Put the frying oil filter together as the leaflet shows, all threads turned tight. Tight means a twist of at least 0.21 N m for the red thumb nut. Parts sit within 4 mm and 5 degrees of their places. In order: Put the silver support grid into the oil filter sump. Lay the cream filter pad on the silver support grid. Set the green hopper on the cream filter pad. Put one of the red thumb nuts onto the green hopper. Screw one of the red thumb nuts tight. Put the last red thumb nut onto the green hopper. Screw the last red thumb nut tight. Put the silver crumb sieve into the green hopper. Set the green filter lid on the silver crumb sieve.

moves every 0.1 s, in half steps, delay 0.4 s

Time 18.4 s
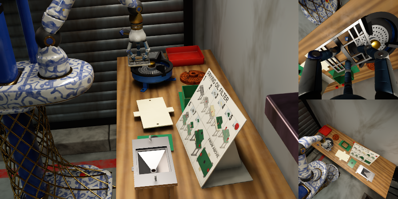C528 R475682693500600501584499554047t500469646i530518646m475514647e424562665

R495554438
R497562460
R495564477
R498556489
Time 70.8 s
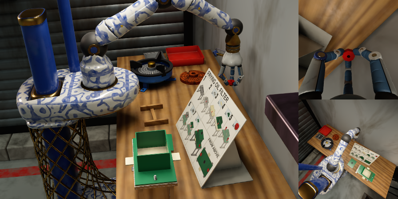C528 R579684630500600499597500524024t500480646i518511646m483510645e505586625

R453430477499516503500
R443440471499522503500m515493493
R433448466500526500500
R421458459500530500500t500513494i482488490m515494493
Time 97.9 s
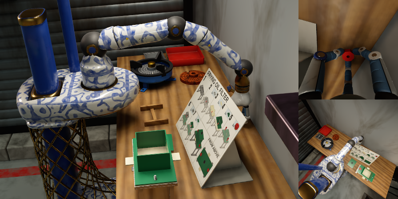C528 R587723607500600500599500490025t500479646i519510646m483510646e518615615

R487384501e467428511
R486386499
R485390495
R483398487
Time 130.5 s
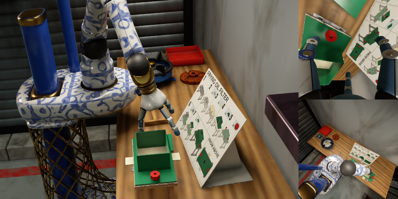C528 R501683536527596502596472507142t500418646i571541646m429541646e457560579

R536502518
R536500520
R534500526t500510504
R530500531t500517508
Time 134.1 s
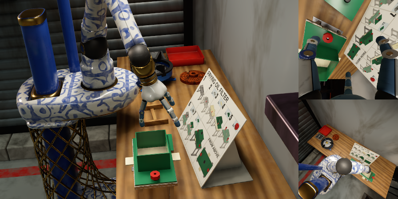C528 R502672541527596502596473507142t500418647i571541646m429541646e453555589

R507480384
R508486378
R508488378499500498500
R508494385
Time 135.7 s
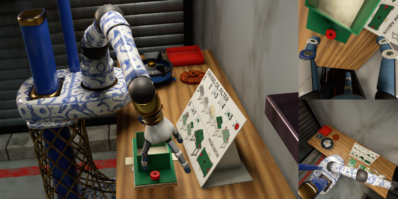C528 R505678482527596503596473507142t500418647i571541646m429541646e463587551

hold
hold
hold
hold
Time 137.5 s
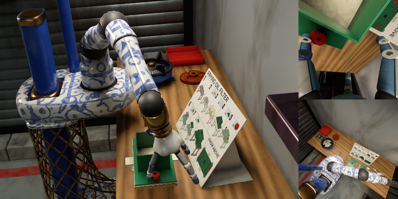C528 R512688483527596501596473510142t500402638i571541646m429541646e467591550

Rt500539515
Rt500543515
Rt500545515
R527496533t500547514
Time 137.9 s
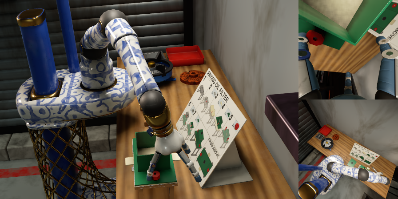C528 R512688484528596501595472514142t500400637i571541646m429541646e466590551

R528496535t500548514
hold
hold
R532498534t500546513
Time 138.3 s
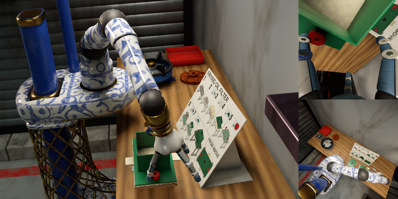C528 R511688484527596501595473515142t500404639i571541646m429541646e466590551

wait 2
R533498539
R531496544
R527496549
R519494551
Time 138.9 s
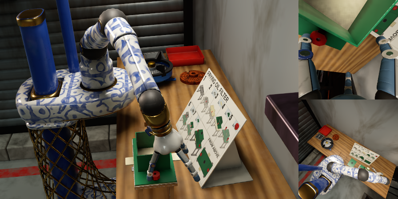C528 R511688485527596501595474515142t500405640i571541646m429541646e466590551

R498494548t500545513
R477496532
R478498476
R481506430t500504501
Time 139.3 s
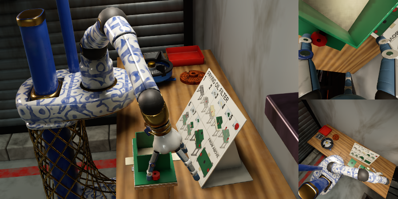C528 R510688486527596500595473517142t500406641i571541646m429541646e465587552

R503502442t500478496
R520508479t500461494
R527506510t500457490
R524508516t500458487
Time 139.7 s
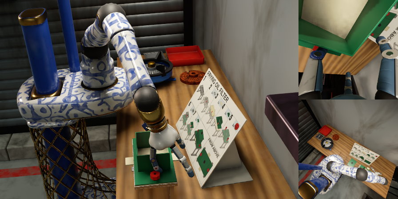C528 R508687486528596503596472508121t500458653i571541646m429541647e464589551

R518508522t500462486
R511506526t500466485
R500504523t500471485
R490502518t500475486
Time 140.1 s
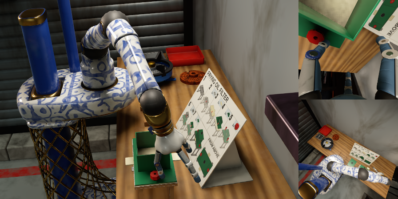C528 R514687484528596501596472508138t500432651i571541646m429541646e467591550

hold
hold
hold
R486500497
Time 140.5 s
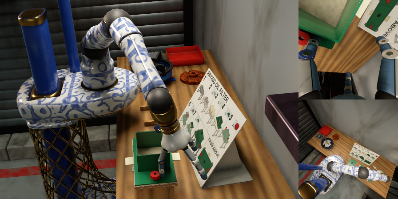C528 R518688487528596501595472510142t500418646i571541646m429541646e468590552

R486500499t500482489
R480498510t500483490
R474496518t500484491
R453494512t500486493
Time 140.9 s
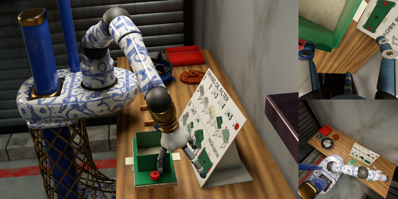C528 R517688489529596502595471507142t500415645i571541646m429541646e468589552

R443496495t500498499
R456500459t500514508
R478502432t500517509
R505504455t500515508
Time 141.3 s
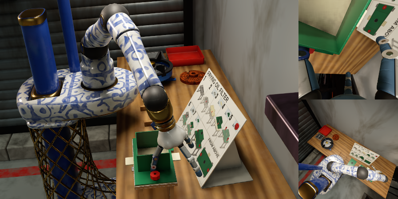C528 R512688491528596501596472507142t500400636i571541646m429541646e465585554

R526502493
R536498518
R536500520
R537500527t500509503
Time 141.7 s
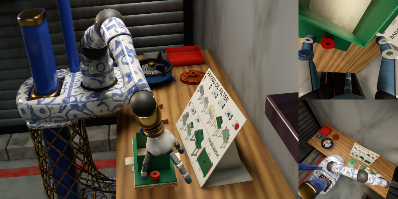C528 R506688482528596502596472507142t500415645i571541646m429541646e463591549

R535498530t500514506
R529498532t500521509
R522498533t500527512
R521496531t500531514
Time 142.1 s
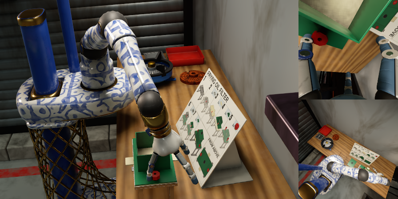C528 R511688483527596501596473509142t500405640i571541646m429541646e466591550

Rt500535514
Rt500539515
Rt500543515
Rt500546515
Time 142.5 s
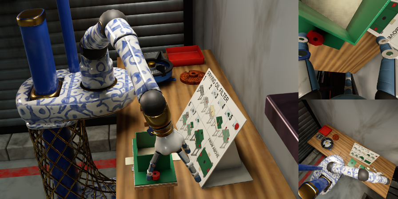C528 R512688485527596501595473513142t500400637i571541646m429541646e466590551

R527498533t500547515
R529498536t500548514
Rt500548514
Rt500547514
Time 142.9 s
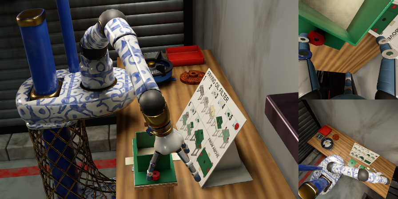C528 R511688485527596501595473514142t500403639i571541646m429541646e466590551

hold
R532498534
R504498507498500501500 B500500500
hold
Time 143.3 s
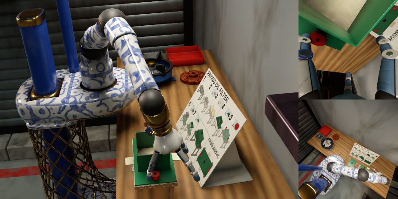C528 R511688485527596501595474515142t500405640i571541646m429541646e466589551

hold
Rt500535508
hold
Rt500534507
R527498510508512493500t500533507
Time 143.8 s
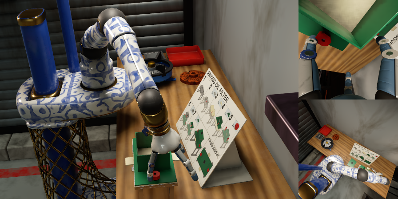C528 R509688485525597500595476520142t500415646i571541646m429541646e465589551

R532496506513522490500
R538498512513522490500t500533507
R543500528
R542500542
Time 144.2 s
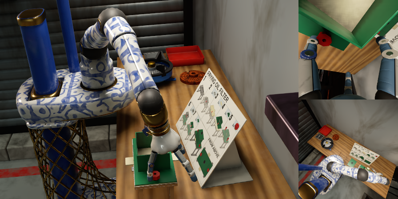C528 R508688484525597499596476517142t500416646i571541646m429541646e465590551

R537500550
R532500553t500541510
R530500557t500543511
R506496506500502500500t500544511 B500500500
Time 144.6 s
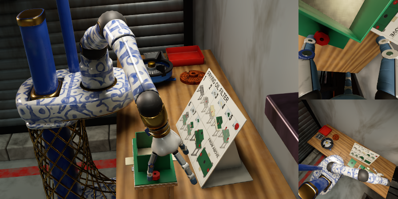C528 R510688483527596501596473509142t500409643i571541646m429541646e466590550

R505496504498502501500t500546511
hold
hold
Rt500535506
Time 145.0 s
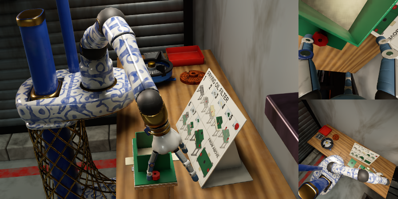C528 R510688485527596501595473515142t500408642i571541646m429541646e464589551

R521498511507510496500t500534505
R516494500512518493500t500533505
R513484490515522493500
R513460494510518494500t500531505
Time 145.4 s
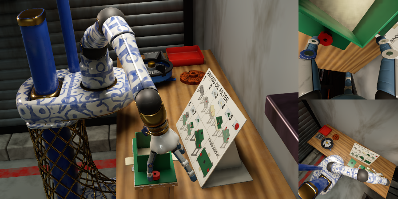C528 R508688484526597499595475517142t500419647i571541646m429541646e464589551

R516442504t500529504
R516454511t500526504
Rt500488498
R498498497t500473495
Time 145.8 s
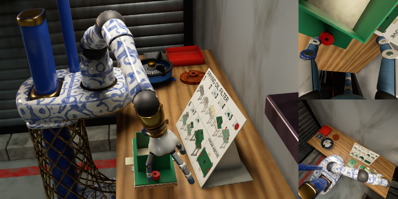C528 R507686481527596502596473506142t500423648i571541646m429541646e463591549

Rt500473494
Rt500484496
Rt500493498
hold
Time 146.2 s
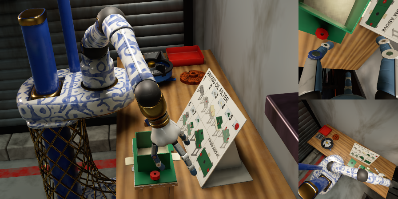C528 R510679482529596503596471503133t500441652i571541646m429541646e464588551

R499500498
hold
hold
hold
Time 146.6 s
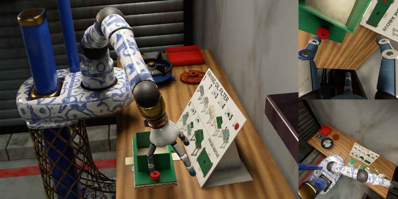C528 R509679482529596503596471503142t500419647i571541646m429541646e463588550

R499480503
R499460503
R499440505
R500428512501504502500t500503500i497498500m503499500
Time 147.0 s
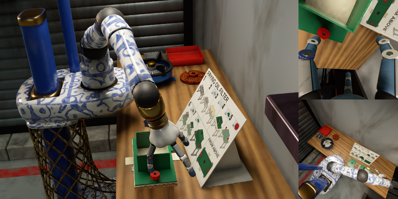C528 R509679481529596503596471503142t500419647i571541646m429541646e463589550

R498430524501508502500t500509500i492495500m507496500
R498440539504510502500t500512500i489494500m510494500
R497458558504516502500t500511500i490494500m510494500
R496476575503522505500t500508500i490494500m510494500
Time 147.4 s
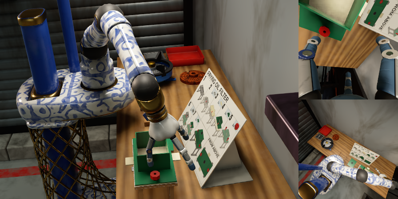C528 R509670482529596502596471502142t500419647i571541646m429541647e462583554

R496498598504528507500t500506500i490494500m510494500
R494518611507532508500t500504500i490494500m510494500
R493530621507534508500t500505500i490494500m510494500
R493534624505536509500t500507500i489494500m510494500
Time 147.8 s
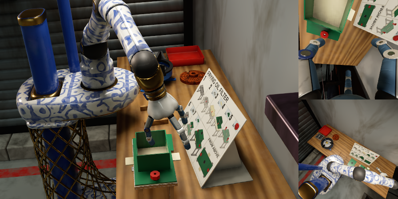C528 R509659492528596501596472492121t500432647i559534647m440535647e461571565

R492534626506536510500t500508500i489494500m510494500
R494534625508536509500t500509500i490494500m510494500
R493536624507536508500t500509500i490494500m510494500
R493536624507536508500t500509500i490494500m511494500
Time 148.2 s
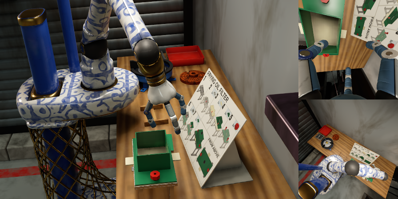C528 R507663516524597497592477468098t500438647i547527647m452528647e460560582

R493534624508536509500t500508500i490494500m511494500
R493534624508536509500t500511500i489494500m511494500
R493534624507536508500t500512500i495498500m506496500
R493536624505536509500t500512500i495497500m505497500
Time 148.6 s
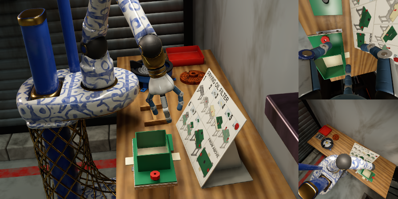C528 R506670542518598495581483444073t500449647i535520647m463521647e458554596

R493534624505536509500t500513500m504498500
R493534624507538508500t500504499i494497498m506497498
R493534624507538508500t500513495i482490492m518490492
R493534624507538508500t500504500i499500500m501500500
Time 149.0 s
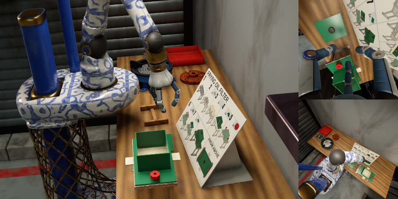C528 R504677565512599496566488426050t500460647i525515647m474515647e458552604

R495532615506534506500t500507498i495497498m506496498
R494530606506532506500t500496502i509505504m491505504
R494524587506526506500t500498501
R496518568505520504500
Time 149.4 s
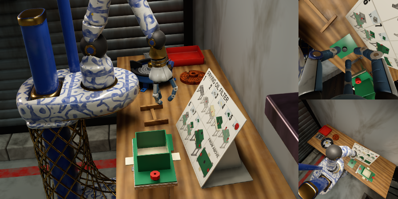C528 R503684592506600496545494411032t500471646i518511645m481511645e461552612

R498512548504514502500t500500501
R499508529503510501500
R500504512
hold
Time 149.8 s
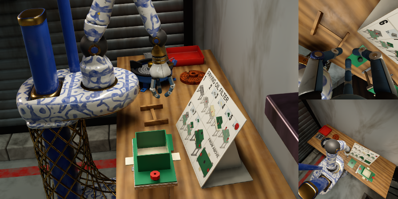C528 R501691616500600499522499402034t500474646i521512646m479512646e467555623

hold
hold
hold
R503498501
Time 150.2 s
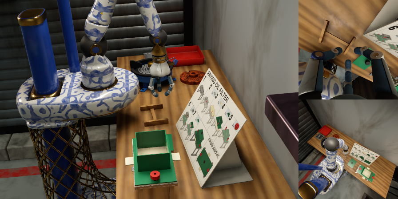C528 R501693621500600500516500401036t500474647i522513647m478513647e469555624

hold
hold
hold
B500503500
B501512500
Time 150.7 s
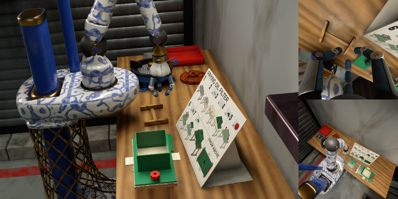C528 R501693621500600500516500401036t500474647i522513647m478513647e469555624

B501524501
B501535502
B501541502
B502541502
B502536501
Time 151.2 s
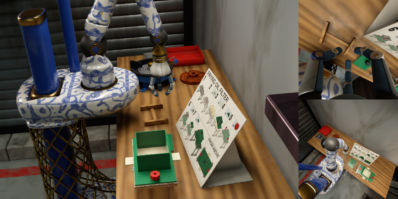C528 R501692624500600500516500401036t500474647i522513647m478513647e468555629

B501528501
B500516501
hold
hold
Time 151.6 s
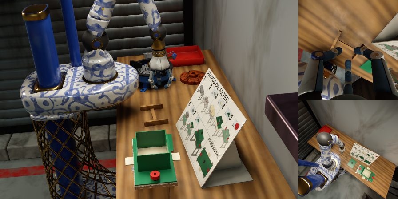C528 R501692642500600500517500401036t500474647i522513647m478513647e468555646

hold
hold
hold
hold
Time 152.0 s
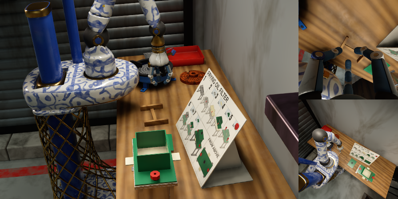C528 R500692647500600500517500401036t500474647i522513647m478513647e468555650

R499498517
R496498540
R495496569
R495494592
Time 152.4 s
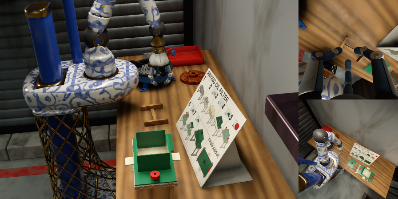C528 R501692647500600500517500401036t500474647i522513647m478513647e468555650

R494494614
R491494625
R491492629
R490492627
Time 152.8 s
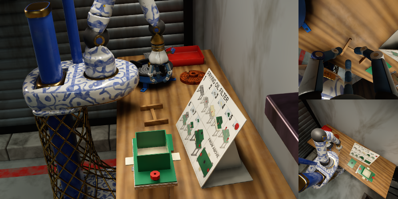C528 R500692658500600500517500401036t500474647i522513647m478513647e465555657

R491492629
R492492631
R491492629
R491492629501500502500
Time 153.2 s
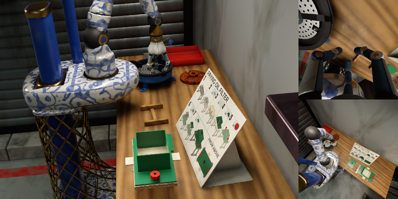C528 R498691684500600500517500401036t500474647i522513647m478513647e461557669

R491492629
R493494628
R494492630
R491492629
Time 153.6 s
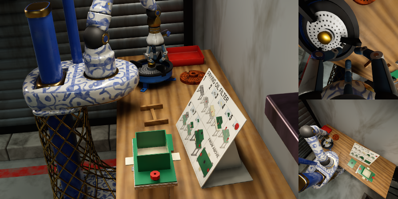C528 R497689712500600500517500401036t500474647i522513647m478513647e458562682

R493494628
R493494628
R494496625
R495502620
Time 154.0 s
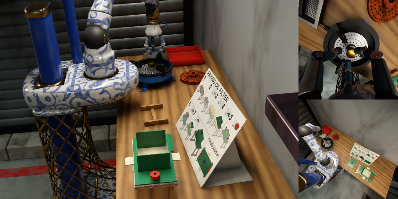C528 R495687739500600499517499401036t500474647i522513647m478513647e457571695

R497518603
R497536584
R499554561
R501566541
